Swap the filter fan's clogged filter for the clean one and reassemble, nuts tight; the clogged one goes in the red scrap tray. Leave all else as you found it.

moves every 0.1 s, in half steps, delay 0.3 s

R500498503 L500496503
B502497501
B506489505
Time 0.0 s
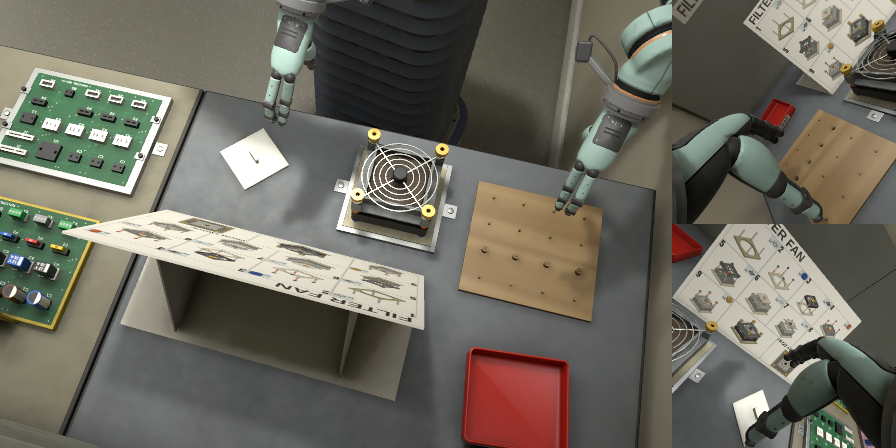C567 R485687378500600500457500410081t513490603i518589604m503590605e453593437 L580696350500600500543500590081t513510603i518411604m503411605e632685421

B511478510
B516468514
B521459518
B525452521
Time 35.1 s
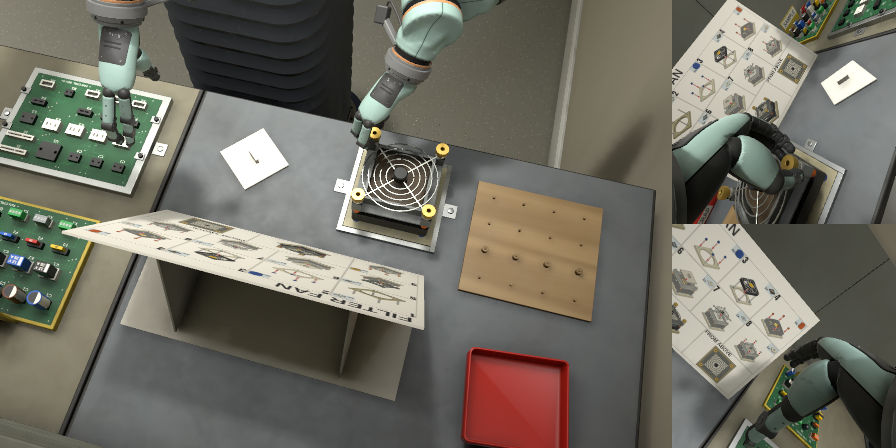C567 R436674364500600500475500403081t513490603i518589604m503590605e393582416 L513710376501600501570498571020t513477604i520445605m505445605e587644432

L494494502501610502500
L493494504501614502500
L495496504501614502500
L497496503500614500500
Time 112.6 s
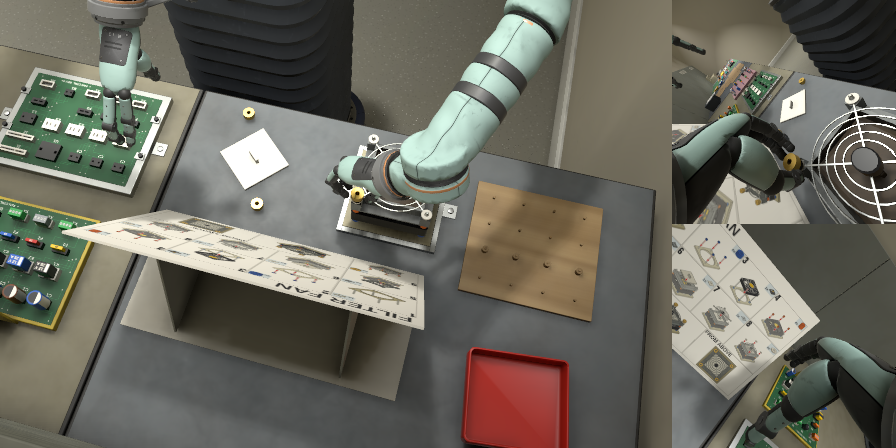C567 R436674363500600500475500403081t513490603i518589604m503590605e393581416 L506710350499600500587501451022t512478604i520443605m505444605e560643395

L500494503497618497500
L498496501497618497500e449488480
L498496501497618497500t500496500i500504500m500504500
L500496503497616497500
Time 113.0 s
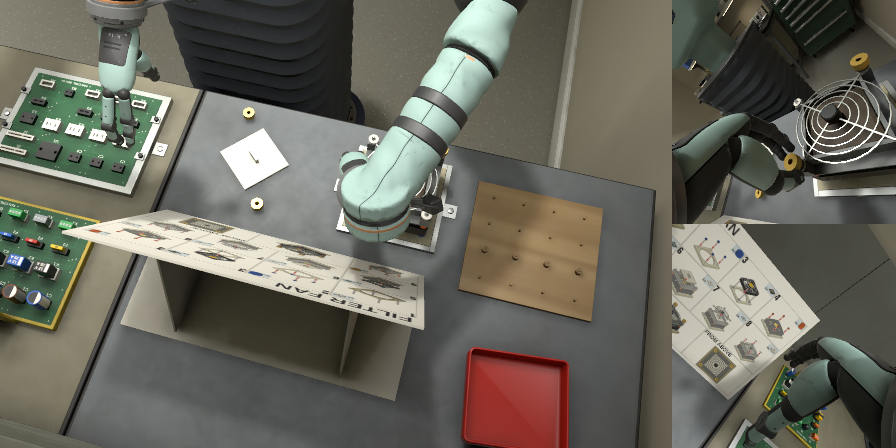C567 R436674363500600500475500403081t513490603i518589604m503590605e393581416 L506710350499600500516501401022t512478604i520443605m505444605e542644386

L500496503497584497500t500496500i500504500m500504500
L500496503500538497500t500499500i500504500m500504500
Lt500499500i500501500m500501500
L498496501t501494498i499502499m500501499
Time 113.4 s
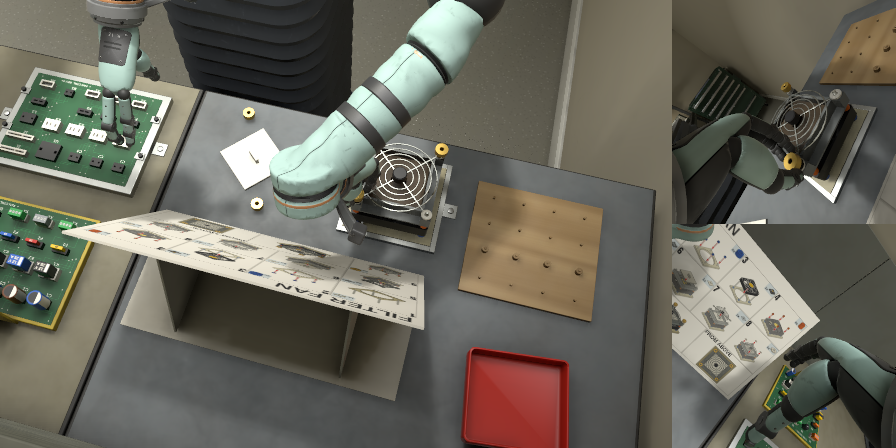C567 R436674363500600500475500403081t513490603i518589604m503590605e393581416 L506710350499600500433499426017t512476604i520446605m505447605e537643384

Lt501489497i499503499m500503498
Lt501488497i499504499m500504498
Lt501489497i499506498m500506498
hold
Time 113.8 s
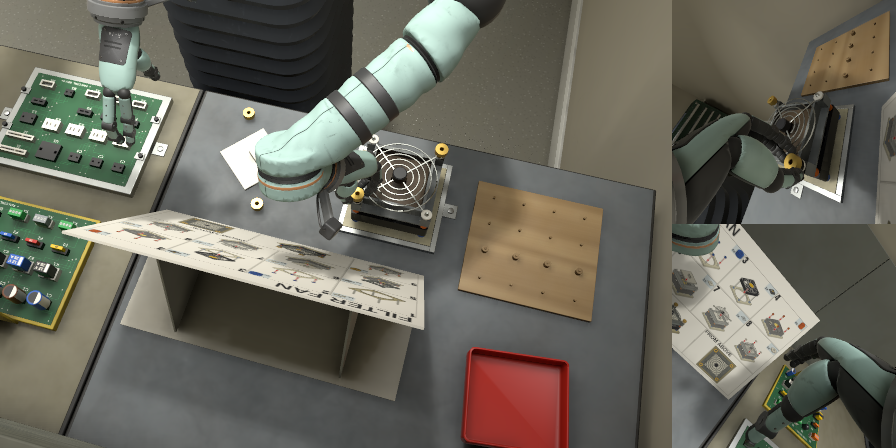C567 R436674364500600500475500403081t513490603i518589604m503590605e393581416 L506710350500600500421500438016t513475604i520447605m505448605e536644384

L503496503
Lt500492498i499504499m500504499
hold
hold
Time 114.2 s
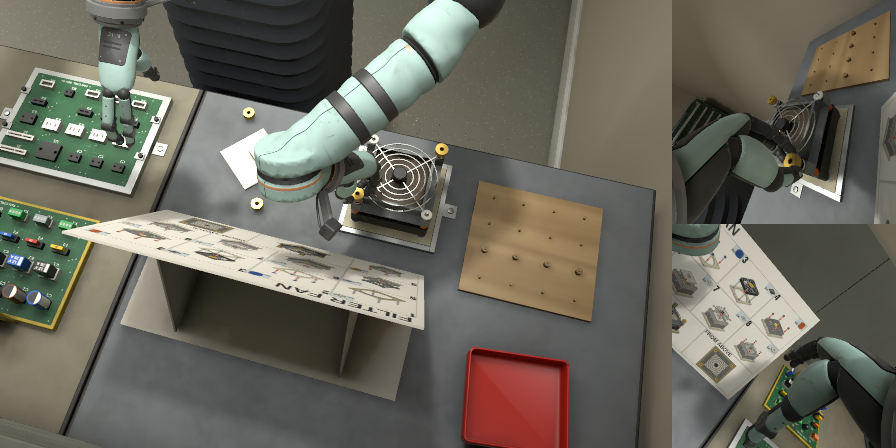C567 R436674364500600500475500403081t513490603i518589604m503590605e393581416 L506710350500600500422500438013t513474604i520448605m506448605e536644384

L500496503498450501500i500504499
L498498504498402501500
L498498504500386500500
L500496503500382500500t502489497i499504499m499505498
L500496503500382500500t502487496
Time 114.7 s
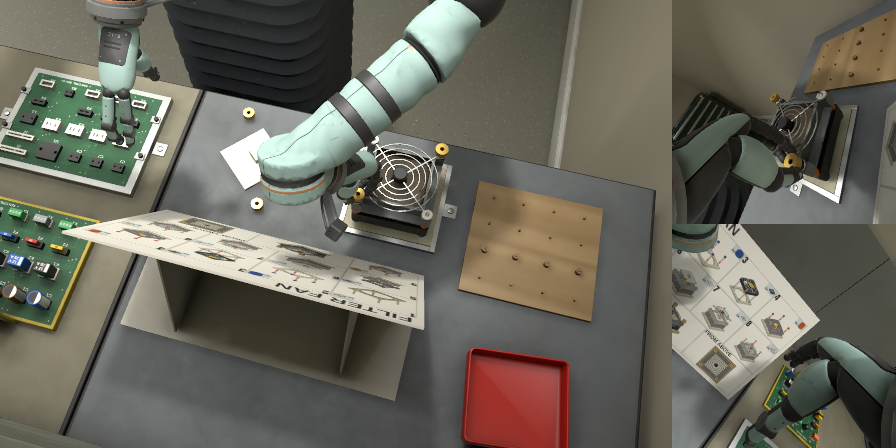C567 R436674364500600500475500403081t513490603i518589604m503590605e393581416 L506710350500600500432500427014t512474604i520448605m506448605e536643384

L498496504500382500500i499505498m499506497
L498496504500382500500e573496530
L498496504498382501500
L498496504498384501500
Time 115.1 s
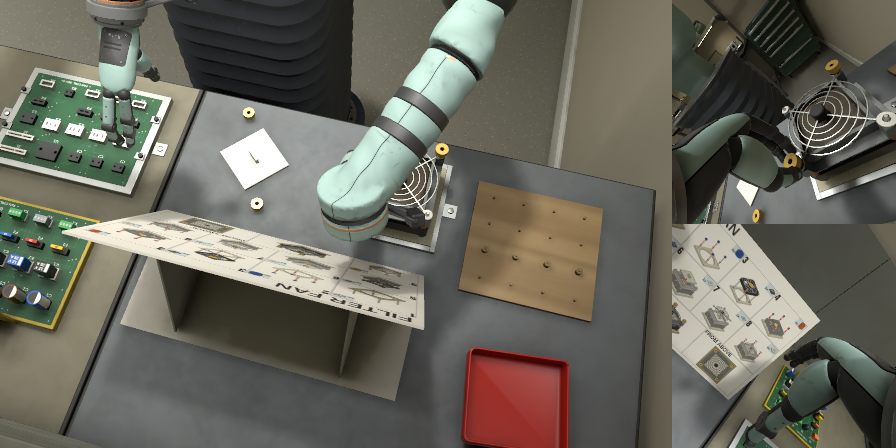C567 R436674363500600500475500403081t513490603i518589604m503590605e393581416 L506710350501600500525500403013t512474604i520448605m505449605e545642386

L500496503498384501500
L500496503498382501500e572470549
L498496504498386501500
L498496504498406501500
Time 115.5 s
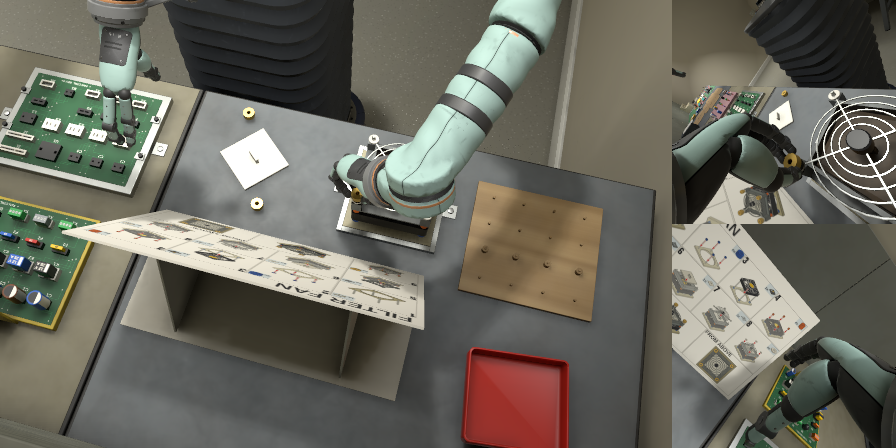C567 R436674363500600500475500403081t513490603i518589604m503590605e393581416 L506710350502600500586499448013t512474604i520448605m505449605e559640394

L497496503498426501500
L497496503498434501500e504460499
L497496505500436503500
L495496507500436503500e514524520
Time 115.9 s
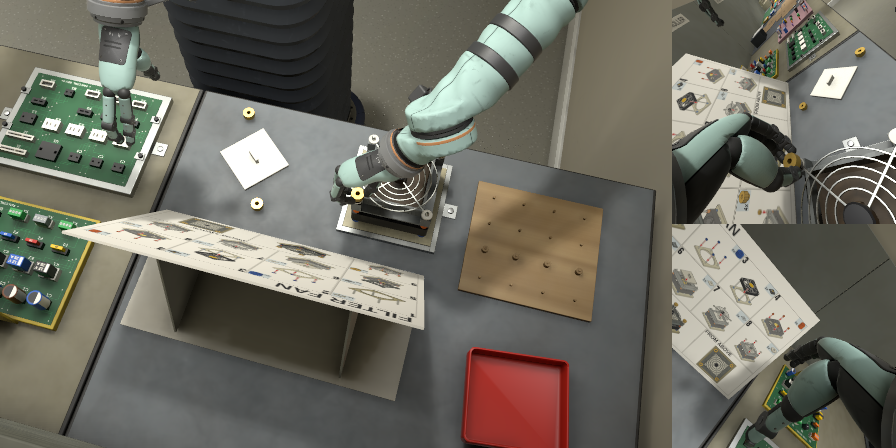C567 R436674364500600500475500403081t513490603i518589604m503590605e393582416 L507710350502600501596498528013t512473604i520448605m505449605e572633403

L497498505500434500500e519560531
L500496503499428498500
L498496501497410500500
L497496500497392500500
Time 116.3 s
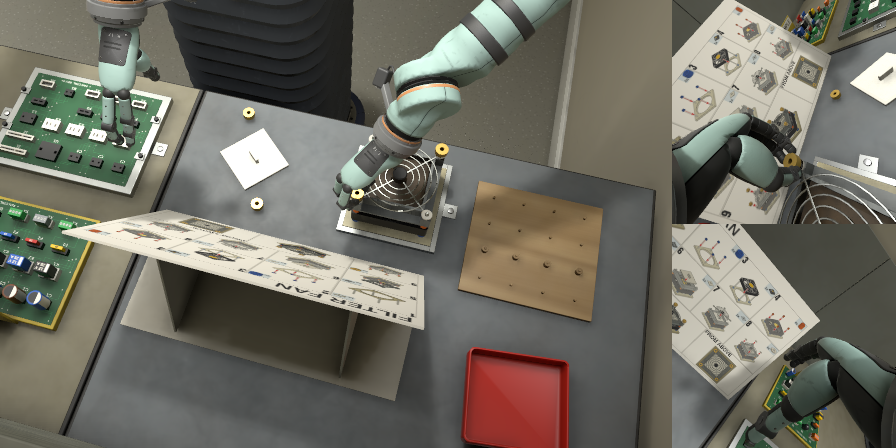C567 R436674363500600500475500403081t513490603i518589604m503590605e393581416 L506710351500600502572499570013t512473604i520448605m505449604e574629405

L498496501499384498500
L498496501499382498500
L498496501499380498500
L500496503500386497500e416556466
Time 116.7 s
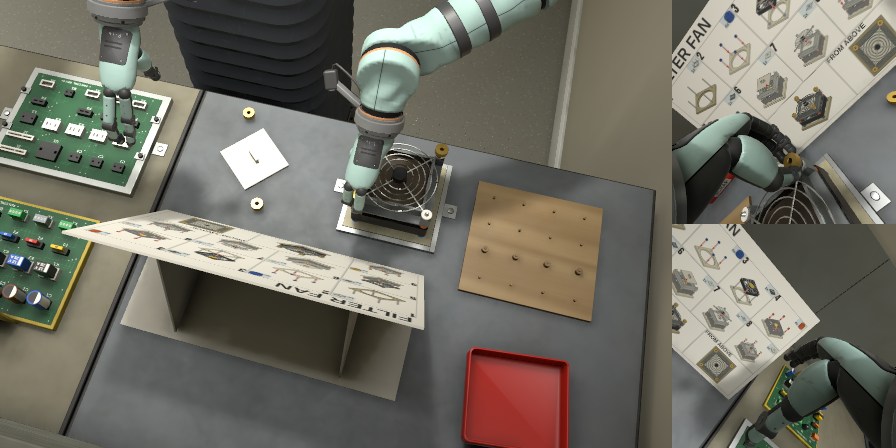C567 R436674364500600500475500403081t513490603i518589604m503590605e393581416 L506710350499600501513499599013t512473604i520448605m505449604e573643407

L498496501500428497500
hold
L500496503500496497500
hold
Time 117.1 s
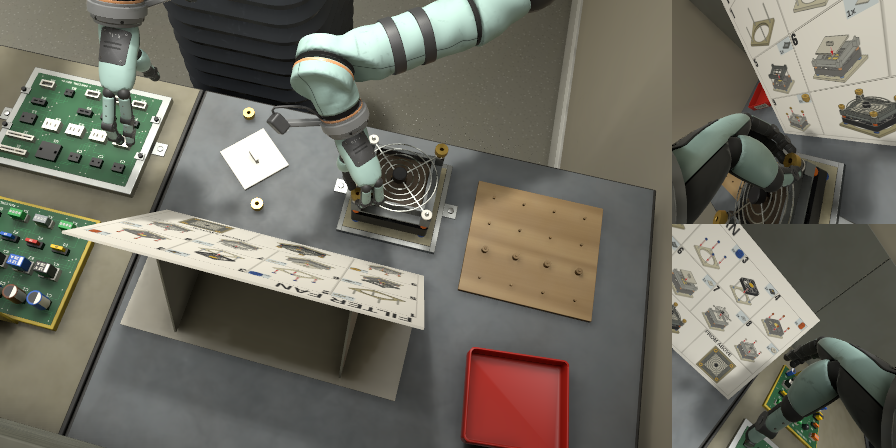C567 R436674363500600500475500403081t513490603i518589604m503590605e393581416 L507710350498600500431498572013t513473604i520448605m505449604e558657401

hold
L498490501t501492498i499504499m501503499
L500482503t501494498i499503499m501502499
L500472503t500495499i499502500
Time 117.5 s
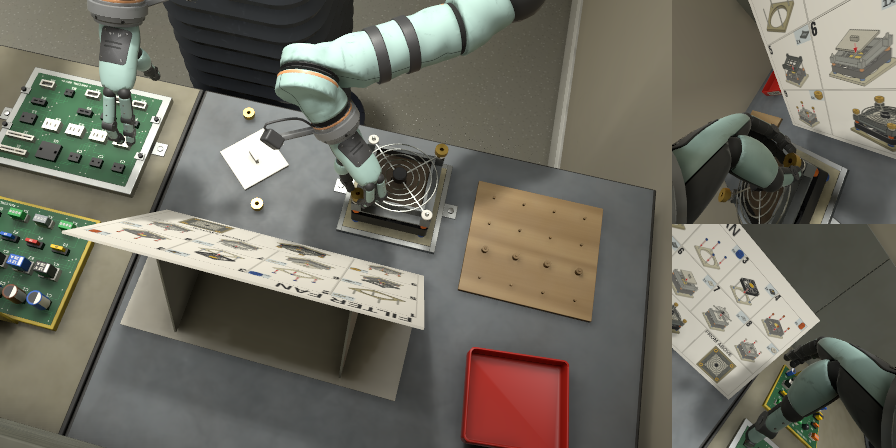C567 R436674364500600500475500403081t513490603i518589604m503590605e393581416 L506709350499600499424500564013t512473604i520448605m505449604e555658399

L498466504t500496499m500502500
L498476504
Lt500497499m500501499
Lm500502499
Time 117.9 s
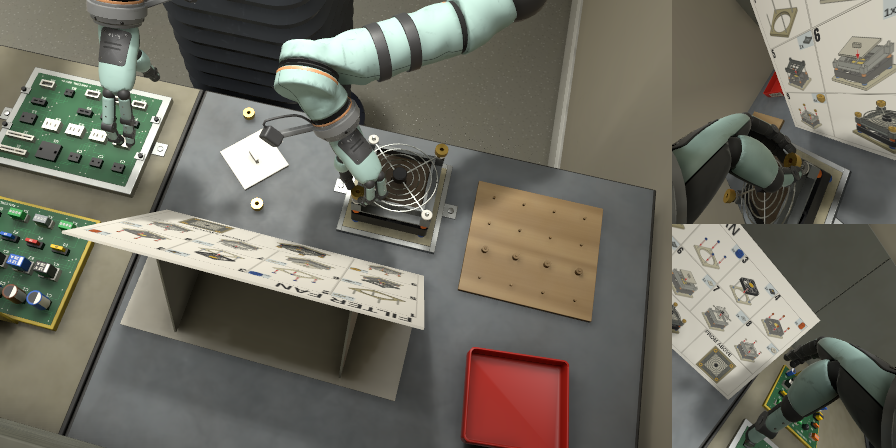C567 R436674363500600500475500403081t513490603i518589604m503590605e393581416 L506706350499600500424500565014t513474604i520447605m505448605e556657399

Li500502499
L495496507500502500500
L479494534500514500500
L460494565500530500500
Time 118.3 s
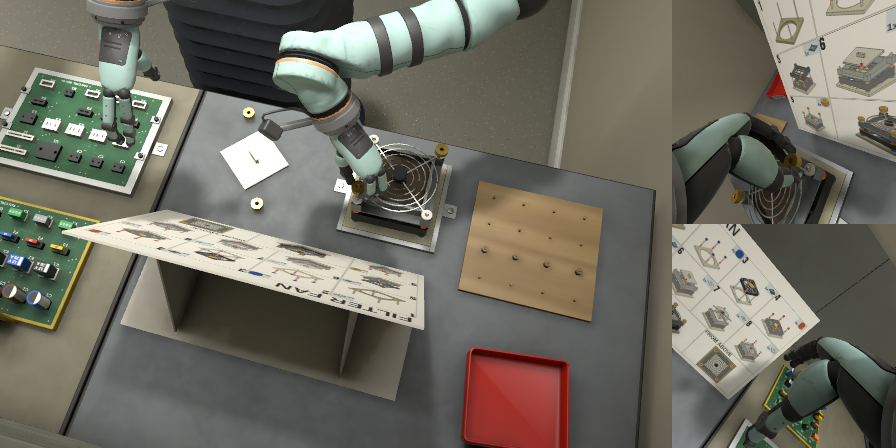C567 R436674364500600500475500403081t513490603i518589604m503590605e393581416 L506704350499600500424500565015t512475604i520447605m505448605e556655398

L445494590500542500500
L436494604500548500500
L431494608500550500500
L430498609502550499500
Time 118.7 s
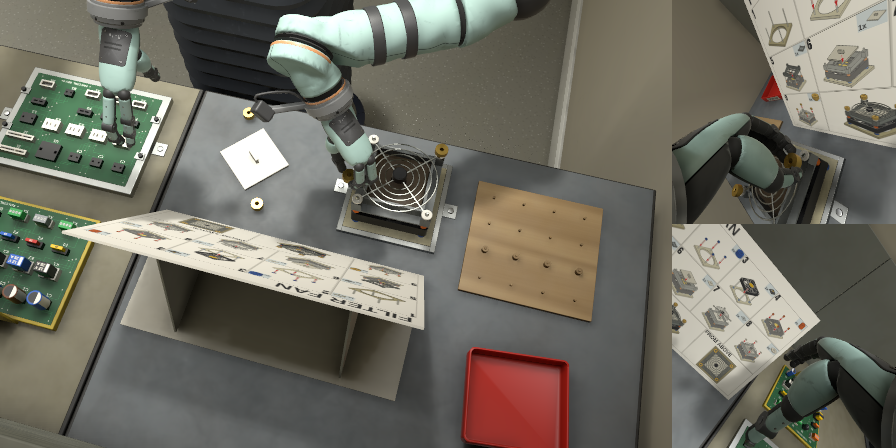C567 R436674363500600500475500403081t513490603i518589604m503590605e393581416 L502704357499600500432500573015t512475604i520447605m505448605e557656399

L433510606502550499500
L438528597501546502500
L459564566501530502500e482546528
L480596535502516499500e493534526
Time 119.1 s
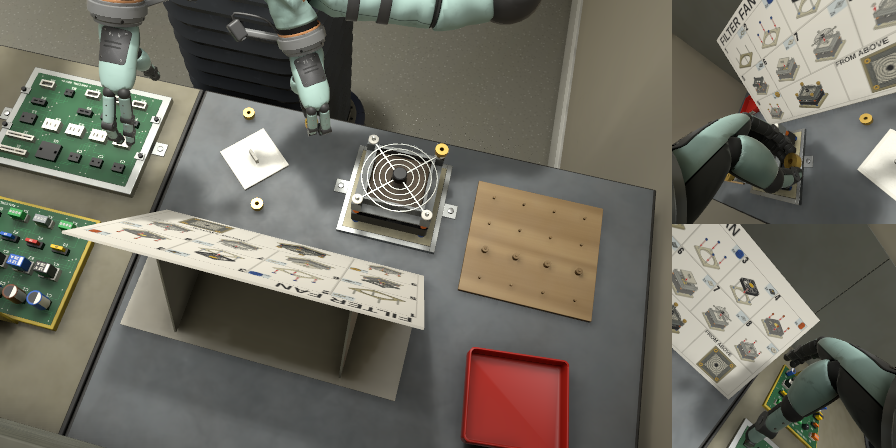C567 R436674364500600500475500403081t513490603i518589604m503590605e393581416 L488703380500600500463500593015t512475604i520447605m505448605e553662401

L492596515e496516514
L498578504e495506504
L500552500
L498530501500500503500t500497500i499501500m500501500
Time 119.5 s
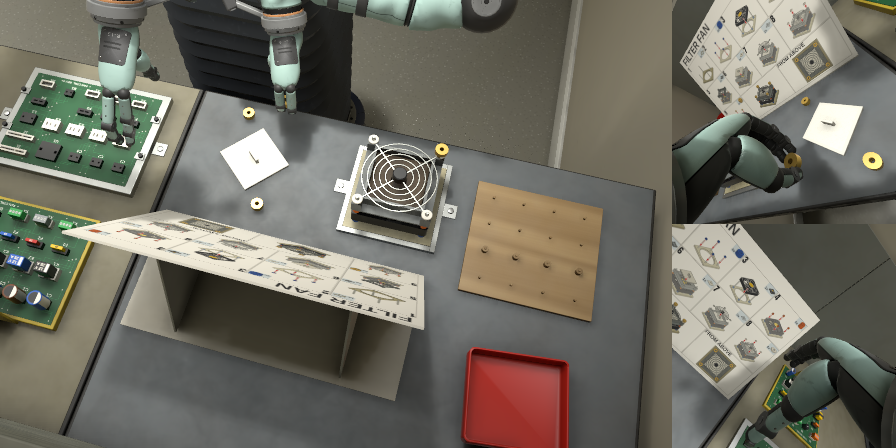C567 R436674364500600500475500403081t513490603i518589604m503590605e393582416 L478717394500600500486500599015t512475604i520447605m505448605e549672406

L500510503t500499500i500501500
L500500503500500500500t500501500i500499500m500499500
Lt500501500i500499500m500499500
Lt500502500i500498500m500498500
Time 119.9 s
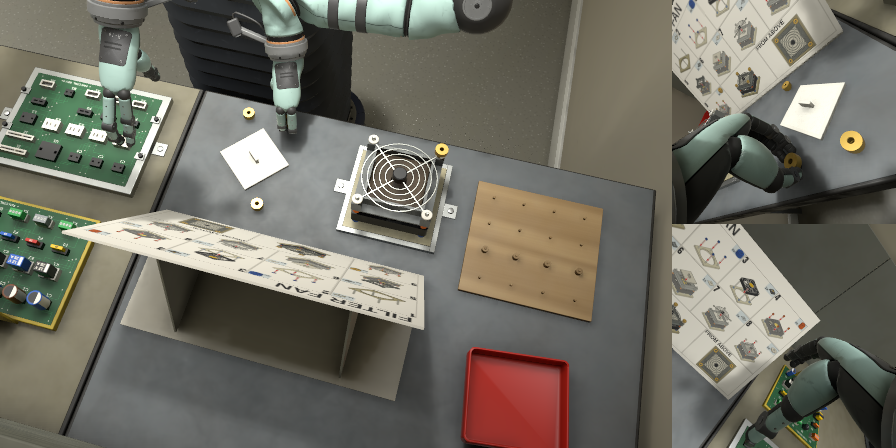C567 R436674363500600500475500403081t513490603i518589604m503590605e393582416 L478730394500600500487500599015t512475604i520447605m505448605e548673407

Lt500503500i500497500m500497500
Lt500504500i500496500m500496500
Lm500496500
Lm500497500
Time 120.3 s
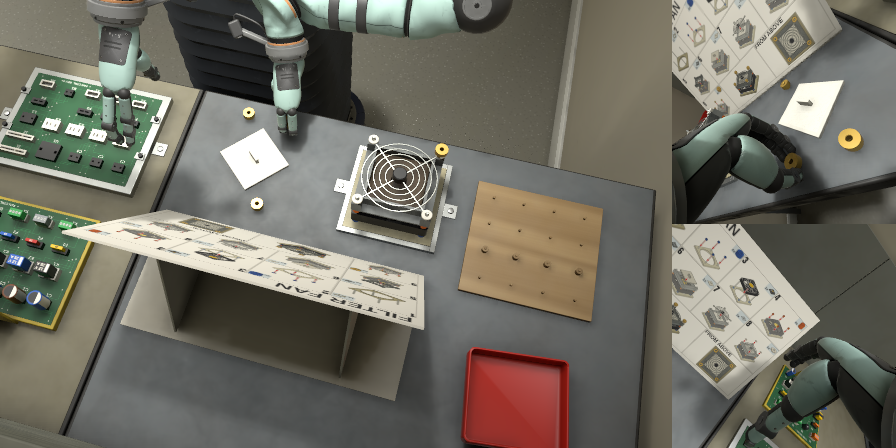C567 R436674364500600500475500403081t513490603i518589604m503590605e393582416 L478731395500600500487500599018t512476604i520446605m505447605e548673407

L500498503i500499500m500498500
Li500499500
hold
hold
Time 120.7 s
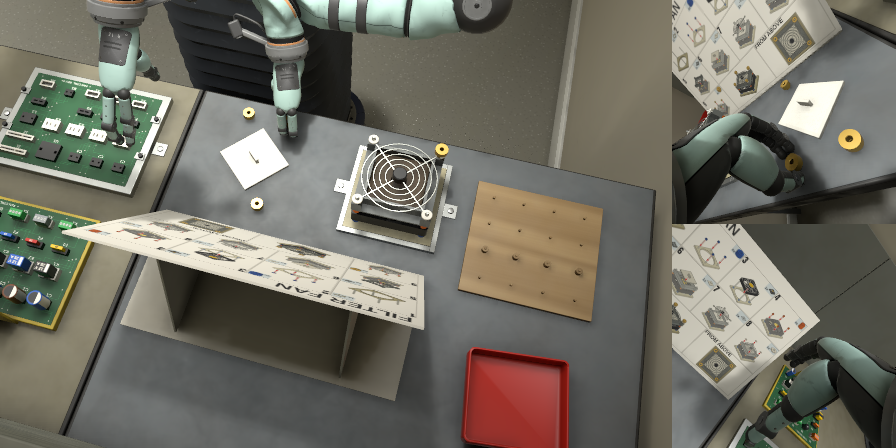C567 R436674364500600500475500403081t513490603i518589604m503590605e393582416 L478731394499600500487500599026t512480604i520442605m505442605e548673407

Le504512517
L497496503e513538552
Le513552578
Le507554589
Le499552592
Le489548593
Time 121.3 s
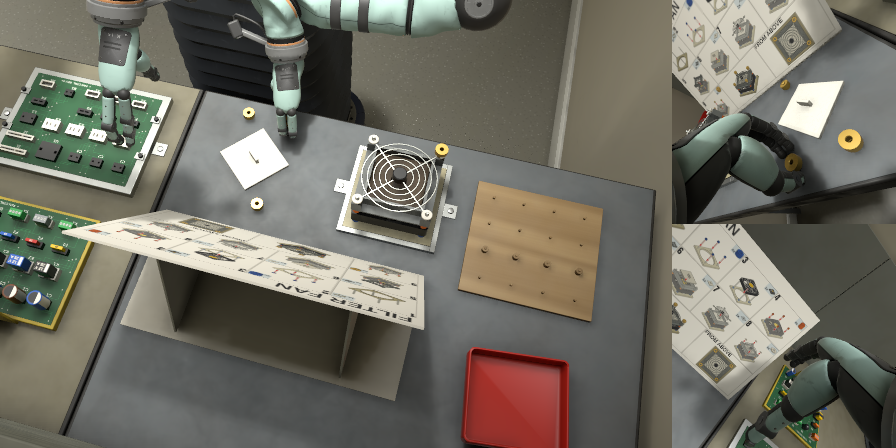C567 R436674363500600500475500403081t513490603i518589604m503590605e393581416 L478731394499600501487499599027t512480604i520441605m505441605e549677412

Le482542594
L501498502e484526565
Le493510526
hold
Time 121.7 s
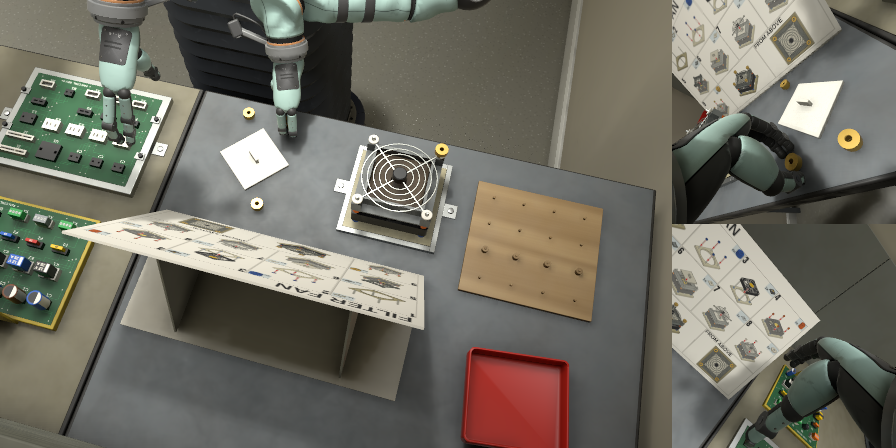C567 R436674364500600500475500403081t513490603i518589604m503590605e393582416 L478730395499600501487499599027t512480604i520441605m505441605e549688432

hold
L498468501500510500500
L498436501500526500500t501499500m500501500
L498416501500556500500i500501500e553456442
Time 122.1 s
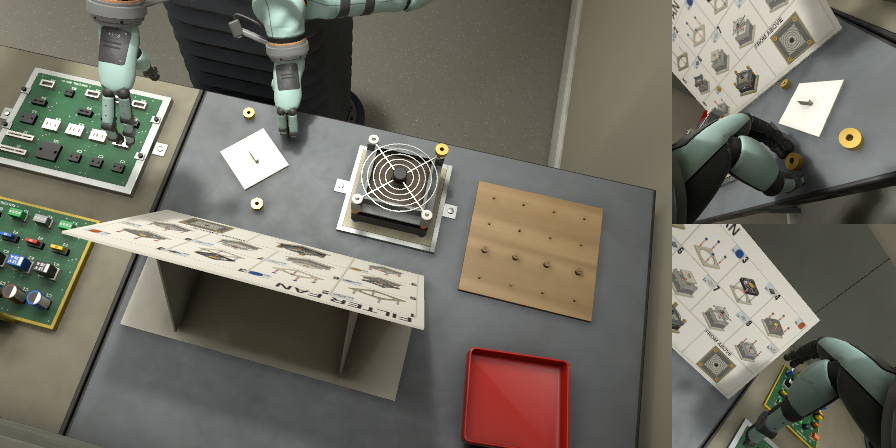C567 R436674364500600500475500403081t513490603i518589604m503590605e393582416 L478731395500600501487499599027t512480604i520441605m505441605e547692441

L501406502500586500500e586414404
L513412497500600500500
L526428491502604499500
L548454483503604500500
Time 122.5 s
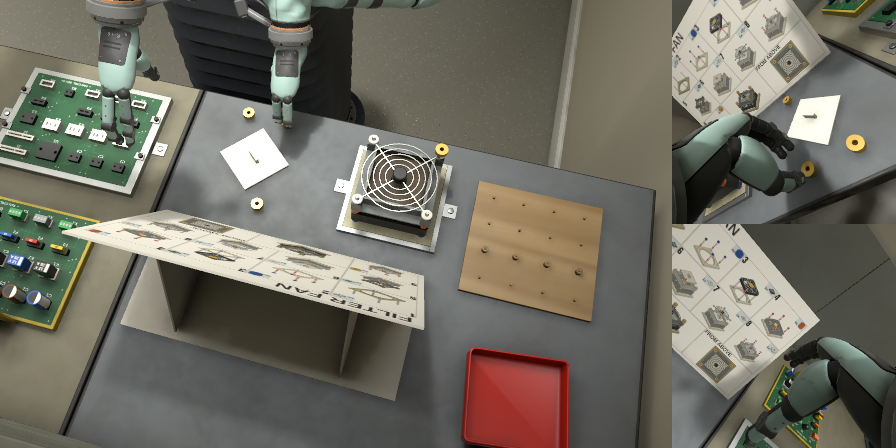C567 R436674364500600500475500403081t513490603i518589604m503590605e393582416 L478719394500600500510500600026t513480604i520441605m505442605e553687435

L567474477503600500500
L572484471501588502500
L570492468501576502500
L568496466501572502500
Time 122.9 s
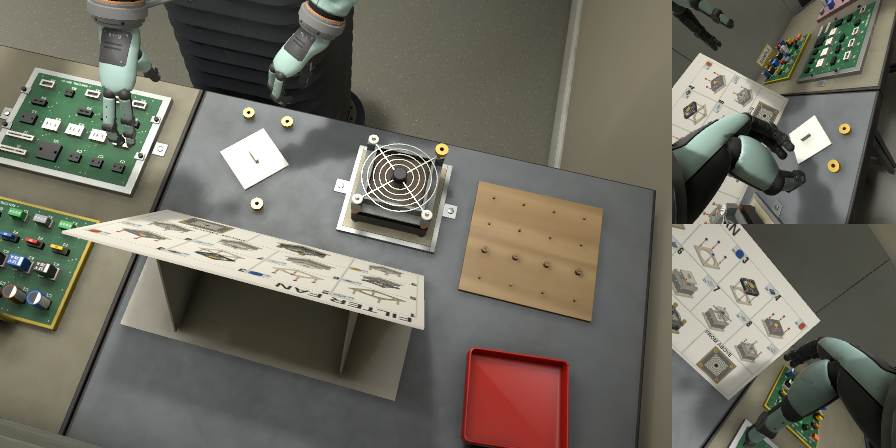C567 R436674363500600500475500403081t513490603i518589604m503590605e393582416 L484705392501600501577498564025t513479604i520442605m505442605e575656418

L576498463500580500500
L584496460501592502500
L590496461501600502500
L592498460501602502500
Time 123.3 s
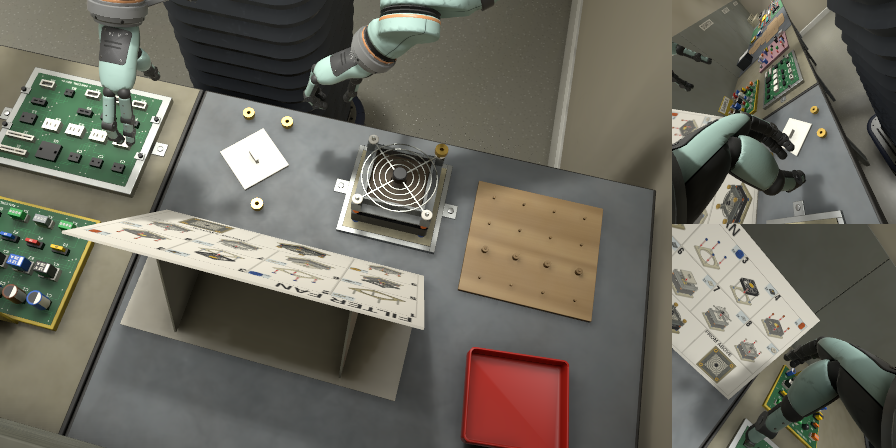C567 R436674364500600500475500403081t513490603i518589604m503590605e393581416 L500703386502600501600498507025t513479604i520442605m505442605e582630415

L592498460502604499500
L591498463500602497500
L580498467500588497500
L560496475500568497500
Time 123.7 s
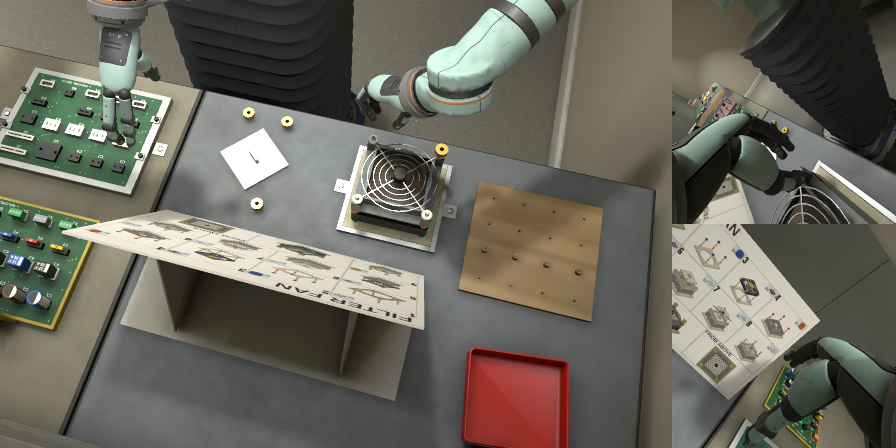C567 R436674363500600500475500403081t513490603i518589604m503590605e393582416 L520704377500600500579500439025t513479604i520442605m505442605e579632411

L535496486500540497500
hold
hold
L500498503
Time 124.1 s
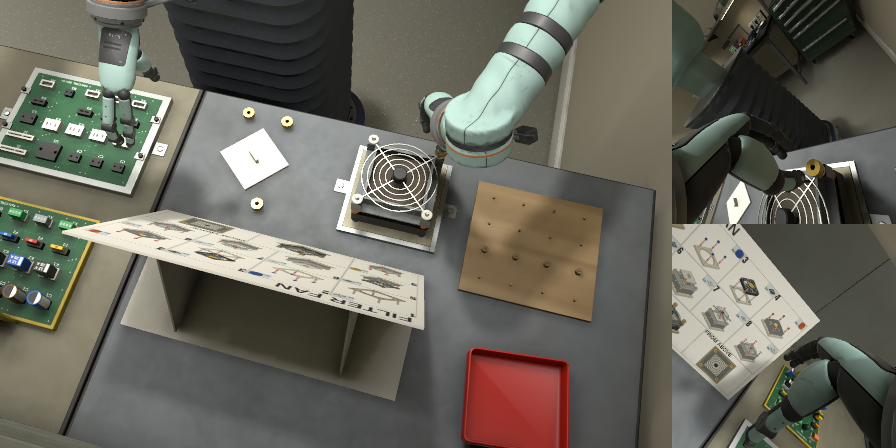C567 R436674363500600500475500403081t513490603i518589604m503590605e393581416 L537704370499600500525500403025t513479604i520442605m505442605e573634405

hold
hold
L498512504
L498526504
L500528503
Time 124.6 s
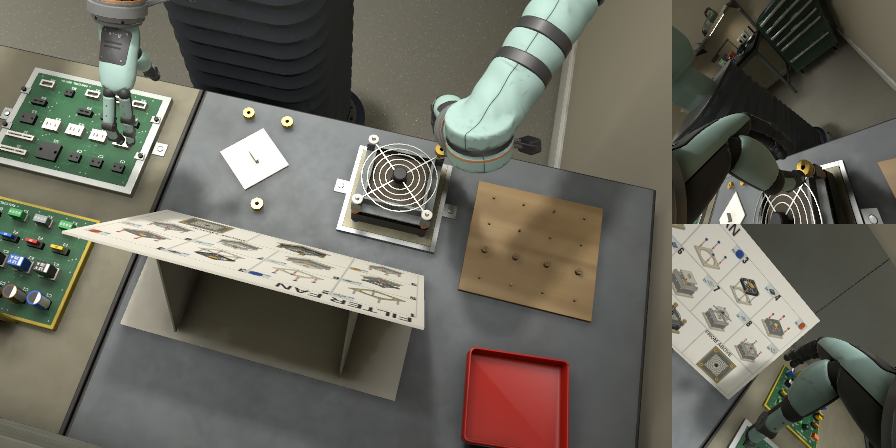C567 R436674364500600500475500403081t513490603i518589604m503590605e393581416 L538704369500600500519500402025t513479604i520442605m505442605e573634404

L500522503
L497512503
hold
hold
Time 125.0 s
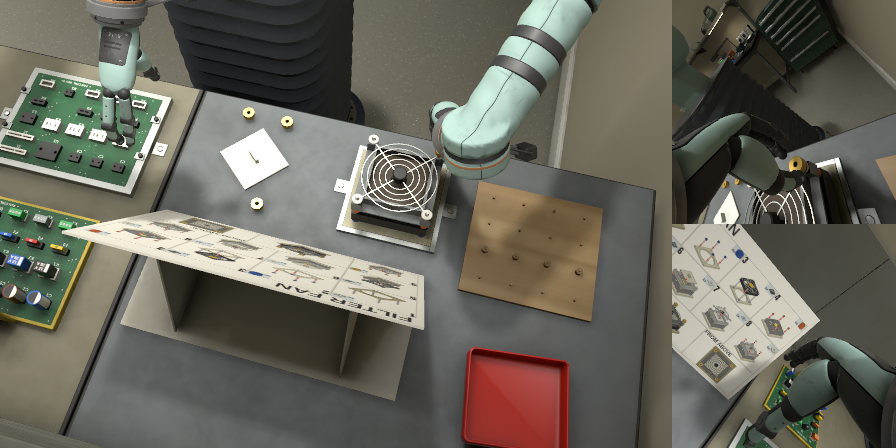C567 R436674363500600500475500403081t513490603i518589604m503590605e393581416 L539709369500600500519500402025t513479604i520442605m505442605e572637404

Lt500498500i500503500m500503500
L500496503t500495500i500505500m500505500
Lm500505500
Lt500496500i500505500m500505500
Lt500501500i500505500m500505500
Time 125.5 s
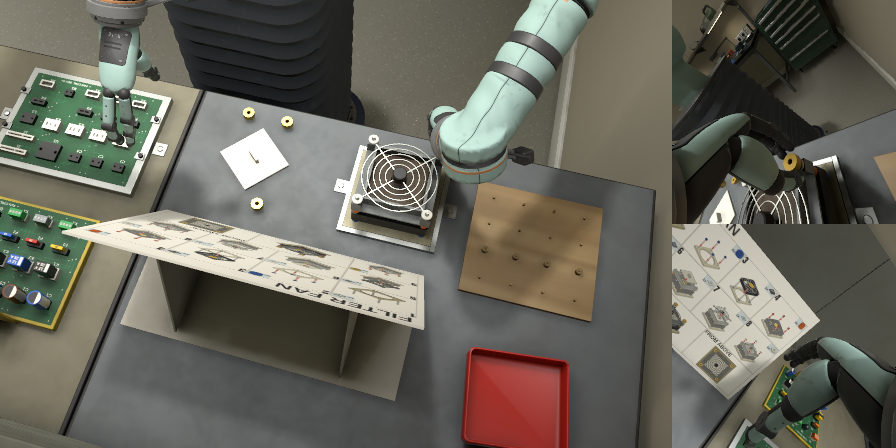C567 R436674363500600500475500403081t513490603i518589604m503590605e393581416 L538711369501600500519500402024t513479604i520443605m505443605e571638404

Li500505500m500501500
Lt500496499i499501499m500502499
Lt500490498i499502499m500504498
Lt501486496i499504498m500506497
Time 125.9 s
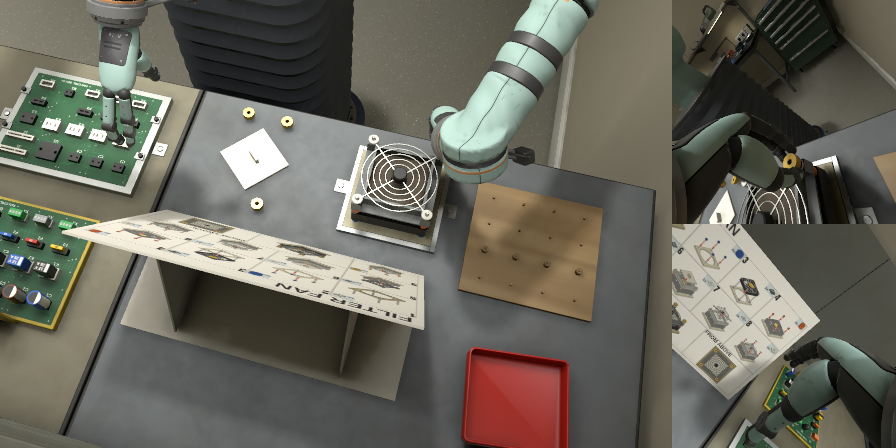C567 R436674363500600500475500403081t513490603i518589604m503590605e393581416 L538711369501600500519500402016t513476605i521448606m505448606e571638404

Lt501489497i499504499m500504498
Li499505499m499505498
Lm499506498
Li499505498
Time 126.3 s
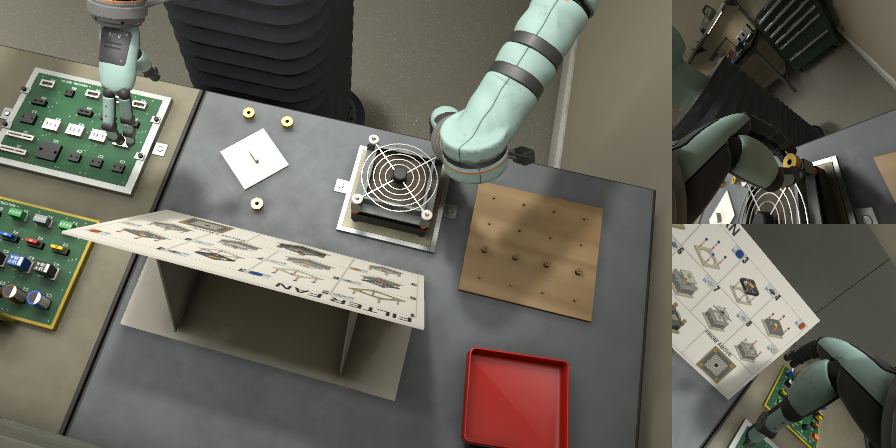C567 R436674363500600500475500403081t513490603i518589604m503590605e393581416 L538711369501600500519500402014t513474604i520449605m506448605e571638404

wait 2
L497496503498454501500
L497496503498408501500
L498496504500392500500t500489497
L498496504500390500500
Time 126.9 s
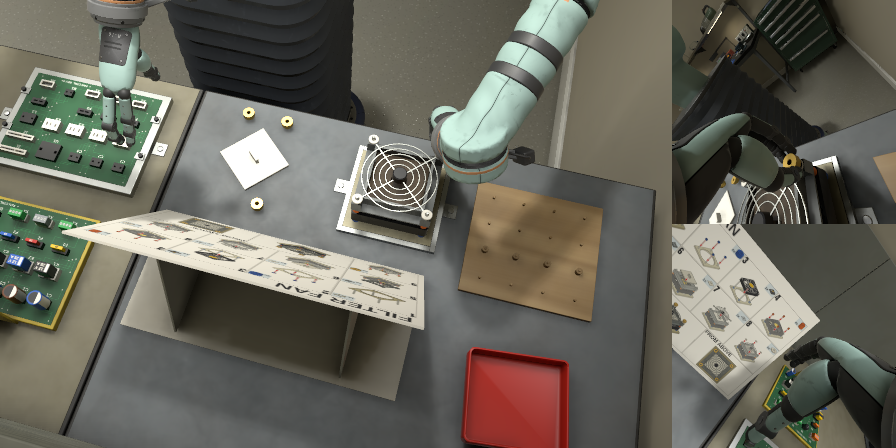C567 R436674363500600500475500403081t513490603i518589604m503590605e393581416 L538711369500600500524500403013t513475604i520449605m505449605e571638404

L497496503498390501500t500488497i499505499e543464555
L498496501498390501500t501487496m500506497
L498496501500390500500t502486495i499506498
L498496501500394500500t502486496
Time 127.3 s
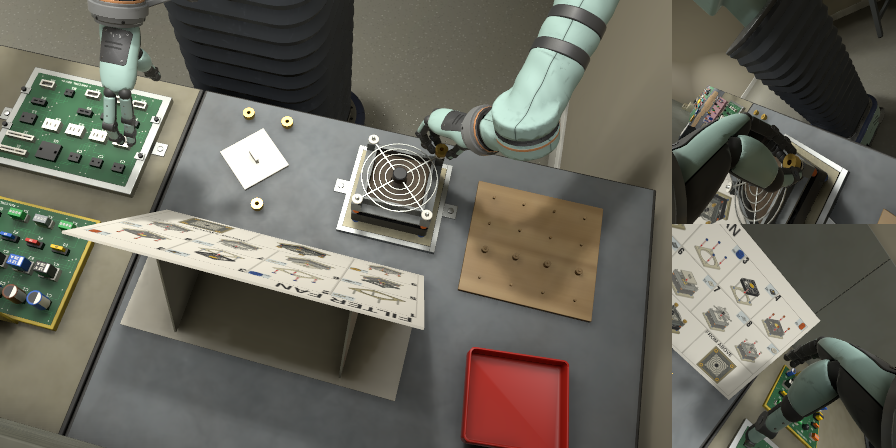C567 R437674364500600500475500403081t513490603i518589604m503590605e393581416 L538711369501600500587500452013t512475604i520449605m505449605e580635413

L498496501498414501500
L498496504498432501500
L500496503499440498500
L498496501499446498500e493458488
